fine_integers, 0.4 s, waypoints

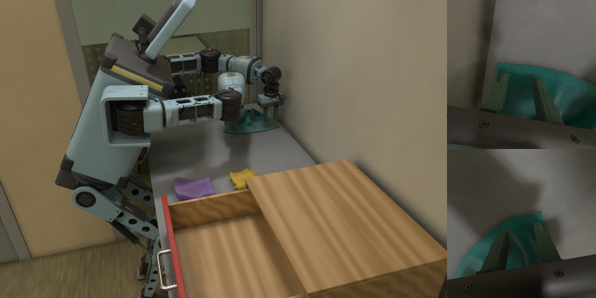R 456 134 52, -1 0 -100, -85 53 1, 36. L 642 132 48, 0 0 -100, -99 -12 0, 36. Base. Camera 198 -1379 793, 12 86 -50, 98 -17 -5
45556,13448,5226,15255,-27431,-82,3597,64190,13190,4821,-23498,20787,11,3603,0,0,0

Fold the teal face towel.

45645,13822,2099,15266,-27447,-83,3597,64075,13529,1536,-23409,20887,7,3603,-4,-3,0
